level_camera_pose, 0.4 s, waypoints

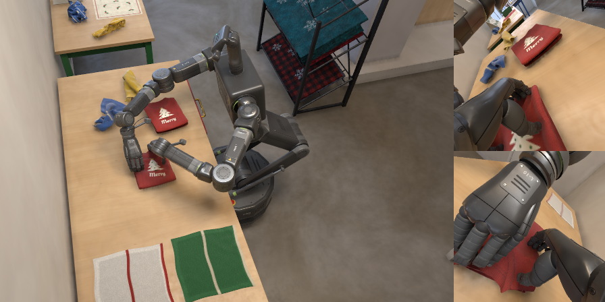R -326 1575 1155, 1 100 -3, 38 -3 -92, 66, tips 15 6 124, 21 87 125, 4 87 125, -13 88 122, -28 90 109. L -225 1578 1201, 0 100 1, 39 1 -92, 65, tips 15 -7 124, 21 -87 125, 4 -87 125, -12 -88 122, -28 -90 109. Base. Camera 2383, 5 78 62, 100 -6 0
R418894539501600497538497408066t500500500i500500500m500500500r500500500l500500500 L444894550500600501539501408065t500500500i500500500m500500500r500500500l500500500 B500500500

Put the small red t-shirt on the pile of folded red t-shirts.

R418895539501600497538497408066i499500500m501500500r500499500 L444896550500600501539501408067t501501500i500499500
